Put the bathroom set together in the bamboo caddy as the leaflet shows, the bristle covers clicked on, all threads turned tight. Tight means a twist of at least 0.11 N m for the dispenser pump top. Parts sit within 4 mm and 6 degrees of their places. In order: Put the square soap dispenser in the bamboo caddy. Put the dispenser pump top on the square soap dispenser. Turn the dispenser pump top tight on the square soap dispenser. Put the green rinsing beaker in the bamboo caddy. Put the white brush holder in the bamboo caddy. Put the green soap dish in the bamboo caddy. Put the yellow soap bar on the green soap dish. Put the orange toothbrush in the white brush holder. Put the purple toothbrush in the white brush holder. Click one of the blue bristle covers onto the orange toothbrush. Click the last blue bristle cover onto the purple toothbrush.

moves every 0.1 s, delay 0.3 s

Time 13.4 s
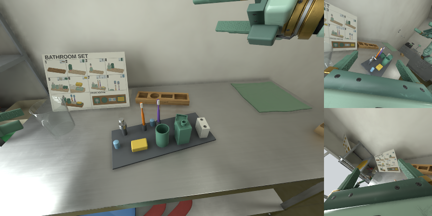C539 R523504332427507568563543564110e614550280 L412557312571512569569473433110e388600223 E504539

hold
B499500502
B498499507
R500499499 B496497514
L500499499 B493496522
B490495529
B488494536
B487493542
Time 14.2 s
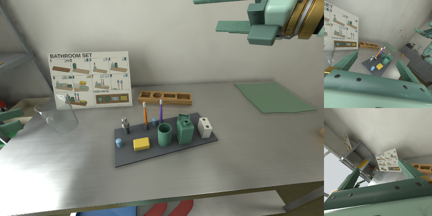C539 R524504332427507568563544564110e614550279 L412557312571512569569473433110e388600224 E504539

B485492549
R500500499 B482491555
B480489561
B479488566
B478487570
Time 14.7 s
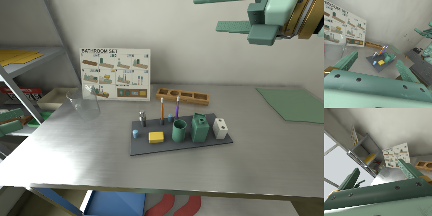C539 R524504332427507568563544564110e615550278 L412556312571512569569473433110e388600226 E504539

B477487574
B476486577
B474485581
B474485583
B474485584
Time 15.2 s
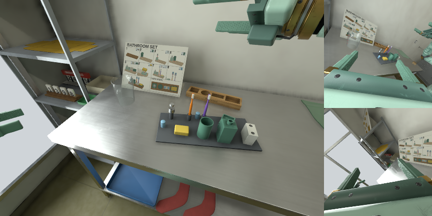C539 R523504332427507568563543564110e614550280 L412556312571512569569473433110e388600223 E504539

B473484585
B473484586
B473484585
B473485584
B474485583
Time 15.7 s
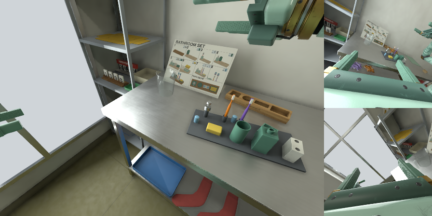C539 R523504332427507568563544564110e615550278 L412557312571512569569473433110e388600228 E504539

B475485581
B476486578
B477487574
B478487569
B479488565
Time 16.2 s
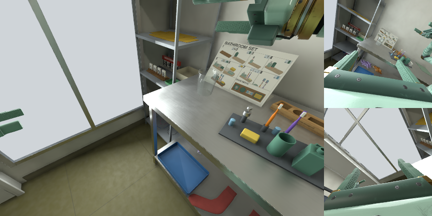C539 R523504332427507568563543564110e614550280 L412556312571511569569473433110e388600223 E504539

B481490559
B483491555
B485491548
B486492542
B488494535
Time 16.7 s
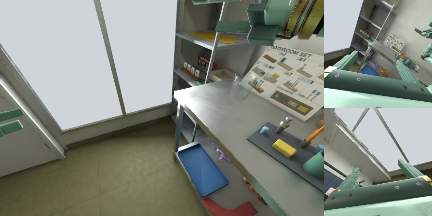C539 R523504332427507568563543564110e615550279 L412556312571511569569473433110e388600227 E504539

B491496528
B493497522
B496498514
B498499506
hold
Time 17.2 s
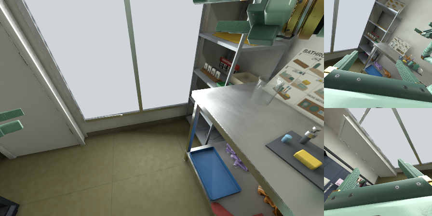C539 R523504332427507568563543564110e614550280 L412556312571511569569473433110e388600223 E504539

hold
hold
R500504500e498506502 L500504500e497500495
R500513501e497517506 L500512501e493503490
R500521502e497526508 L500521501e493509489
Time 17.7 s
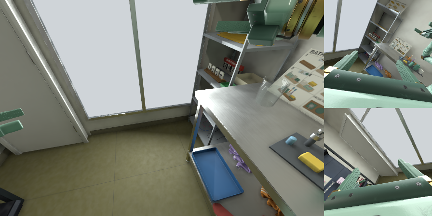C539 R523504332427507568563543564110e614550280 L412556312571512569569473433110e388600223 E504539

R500525502499500500500e498529508 L500525501499500500500e496514490
R500525501e498528507 L501525500e498514491
R500522499e499525507 L501521499e499514493
R500515497501500500500e499520508 L500516498501500500500e498514496
R500507497e498512509 Le496510498
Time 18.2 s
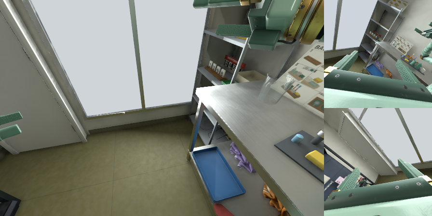C539 R523506329427508568563544564110e613552279 L411558309571512569569473433110e385595216 E504539

L500501499
R500498498
hold
hold
hold
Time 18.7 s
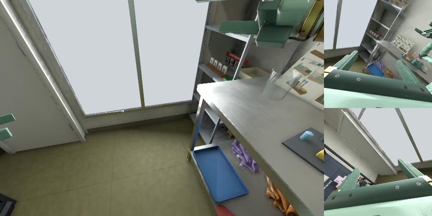C540 R523503325427507568563544564110e612553280 L411556305571512569570473433110e384593210 E504539

E491498
L500500499 E469493
E438487
E406480
E377474
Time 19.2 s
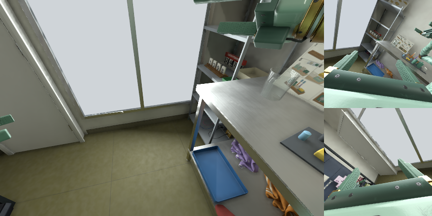C539 R521504326425507566562544565110e611553282 L410556304570512571571473435110e384593209 E503539

E357470
E345468
E344467
E353469
E372473
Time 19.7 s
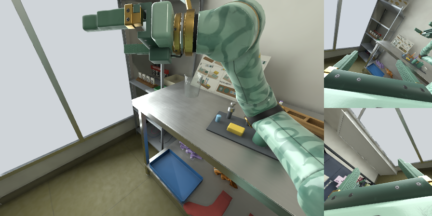C532 R466506321402507516517544588110e565556332 L384559243521512597595473483110e413596149 E470532

E400479
E435486
hold
hold
hold
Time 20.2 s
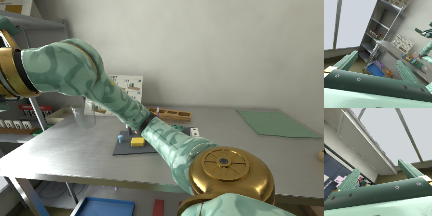C524 R414509276415507448456544578110e481559349 L402562163453512587583473548110e485599111 E430524

hold
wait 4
R500502499500499499500
R500504496500498497500
R499507494500497495500
R499510492501495493500
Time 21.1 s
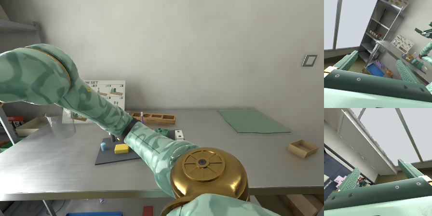C523 R410510269419507442450544575110e472560347 L407563156446512584579473555110e494599110 E425523

R500513490501493490500
R502515487501491488500
R504517484501490486500
R506518483501488485500
R509519481501486484500
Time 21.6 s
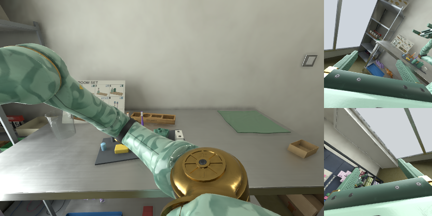C523 R410515265426518435450550571110e470559346 L407563156446512584579473555110e494599110 E425523

R513518480500483482500e491498493
R517515478499481481500e490496492
R522512478499479481500e489496490
R526508479498477480500e488496488
R529502481496475479500e487496487
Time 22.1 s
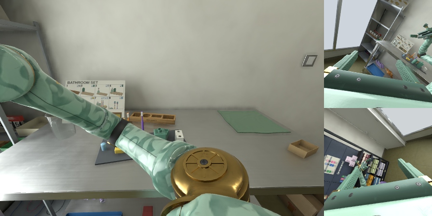C523 R414525255454537419450565557110e466558342 L407563156446512583579473555110e495599110 E425523

R532495484494473479500e487495487
R533487487492472479500e487494486
R533478492490471479500e486494484
R530470498487471479500e486494483
R525462504483470479500e486494482
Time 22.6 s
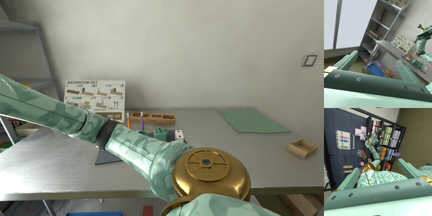C523 R429526245510537408458586530110e459556336 L407563156446512584579473555110e495599110 E425523

R518455510480470478500e487493481
R514449517478470477500e487493480
R531441531483460474500e486495476
R567440558499436474500e484498470
R585452587519416485500e485501467
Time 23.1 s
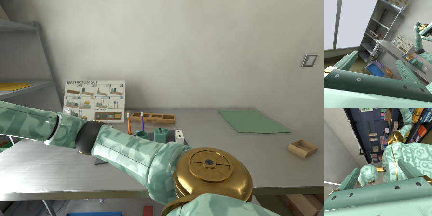C523 R442507247565497424490599487110e452553327 L407562156446512584579473555110e495599110 E425523

R569473609530408505500e486504465
R539495618529408527500e486503462
R528518603510426542500e487499459
R540538574483454541500e490491460
R549550551465472532500e492481462
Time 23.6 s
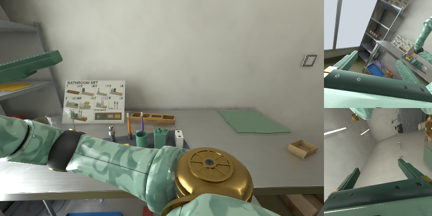C523 R473485288591478536512596527110e444551313 L407563156446512584579473555110e494599110 E425523

R543556536460479524500e495472466
R529556528460479517500e498469471
R520546529461476502500e502469485
R519530537466471484500e503476502
R521522545470466474500e504479511
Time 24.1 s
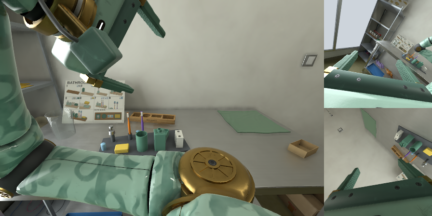C523 R493506320540550577446580475110e440544294 L407562156446512584579473555110e494599110 E425523

R521521548474464472500e505482515
R519524548477462474500
R517528545480462478500
R514532544483462481500e506487515
R511534542486463483500e505489512
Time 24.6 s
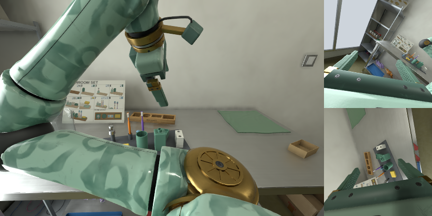C523 R502521342524580556504556417110e442531294 L407563156446512584579473555110e494599110 E425523

R507535538488465485500e506489511
R505536534490467488500e506490511
R502538531492469490500e505491512
R499537527494471491500e504494509
R497536523496473492500e505495509
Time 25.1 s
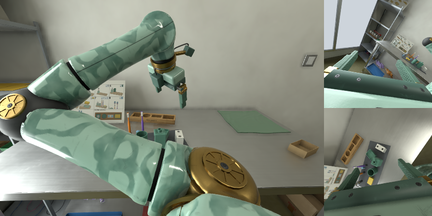C523 R507539365515588546572522434110e445524302 L407563156446512584579473555110e494599110 E425523

R495534519497475494500e505493507
R494532516497478495500e504494506
R493529514498481496500e504495506
R493527511499483497500e504496506
R493524508499485497500e503496504
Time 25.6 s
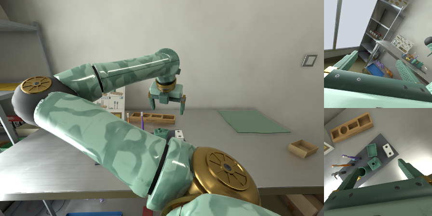C523 R504559379503590543598505481110e448519308 L407563156446512584579473555110e494599110 E425523

R494520506500488498500e504494503
R495516504500490499500e502496502
R496512503500493499500e501499502
R497509502500495499500e501500502
R498505501500497499500e501498500
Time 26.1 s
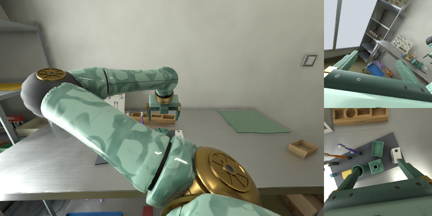C523 R500569384496591542600501506110e450517310 L407563156446512584579473555110e494599110 E425523

R500502500
hold
hold
R497507500500499501460
R494515499500498501500
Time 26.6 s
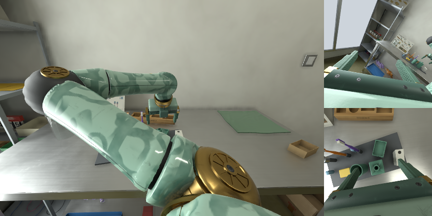C523 R499573385495591542599500513110e450516310 L407563156446512584579473555110e494599110 E425523

R494524499500498500500
R495529500500498500500
R498531500
R500528500
R501523500
